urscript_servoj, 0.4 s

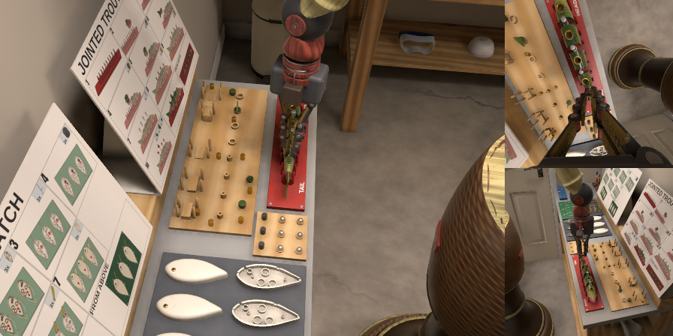R joints 11 14 37 101 4 28 -100, 511 -82 105, 0 3 -100, -100 7 0, 8. Torso joints 331. Base. Camera 397 633 852, 17 -63 -76, -96 -28 2
servoj([0.1893, 0.2371, 0.6517, 1.7603, 0.0686, 0.4948, -1.7491])
rq_move(239)
set_torso([0.331])
set_base([0.000, 0.000, 0.0000])

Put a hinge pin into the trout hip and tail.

servoj([0.1883, 0.2615, 0.6657, 1.7496, 0.0726, 0.4672, -1.7523])
rq_move(255)
set_base([0.000, 0.000, 0.0002])
